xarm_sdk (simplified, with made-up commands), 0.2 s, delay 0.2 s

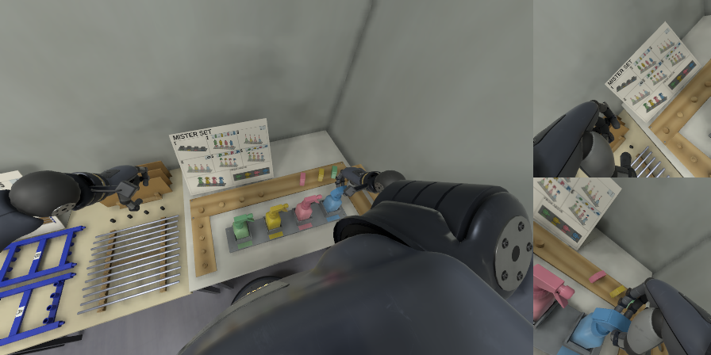R 277 -479 189, 2 0 -100, 96 -27 2, 22, tips 12 24 124, 22 61 125, 1 61 125, -10 43 56, -22 41 51. L 500 119 361, 0 0 -100, -88 48 0, 24, tips 16 -20 106, 17 -74 107, 6 -44 74, -10 -40 66, -21 -39 59. Base. Head -31 56. Camera 112 -38 817, 48 -29 -83, -52 -85 0
right.set_servo_cartesian([276.9, -478.5, 189.4, 179.1, -0.2, 74.3])
right.set_gripper_position(196)
right.move_thumb(11.7, 24.3, 124.2)
right.move_index(22.3, 61.4, 125.2)
right.move_middle(0.7, 61.5, 125.4)
right.move_ring(-10.0, 42.9, 55.6)
right.move_little(-21.8, 41.4, 51.2)
left.set_servo_cartesian([500.4, 119.3, 360.5, -179.9, 0.2, -118.6])
left.set_gripper_position(215)
left.move_thumb(16.4, -19.7, 106.4)
left.move_index(16.6, -74.1, 107.4)
left.move_middle(6.4, -43.8, 73.9)
left.move_ring(-9.6, -40.2, 65.8)
left.move_little(-21.2, -38.9, 59.3)
base.move(0.0, 0.0, 0.0)
head.move(-31.4, 56.1)

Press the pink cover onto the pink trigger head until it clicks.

right.set_servo_cartesian([297.9, -477.6, 238.9, 179.0, 1.3, 81.6])
right.set_gripper_position(461)
right.move_thumb(13.4, 13.2, 124.3)
right.move_index(22.9, 80.1, 125.3)
right.move_middle(2.1, 80.1, 125.7)
right.move_ring(-10.0, 41.1, 61.5)
right.move_little(-21.4, 39.8, 55.9)
left.set_servo_cartesian([499.5, 119.9, 360.9, -179.8, 0.2, -118.6])
left.set_gripper_position(214)
left.move_thumb(16.3, -19.6, 106.4)
left.move_middle(6.5, -44.0, 73.5)
left.move_ring(-9.7, -40.2, 65.5)
left.move_little(-20.9, -38.9, 58.5)
base.move(-0.2, 0.0, 0.0)
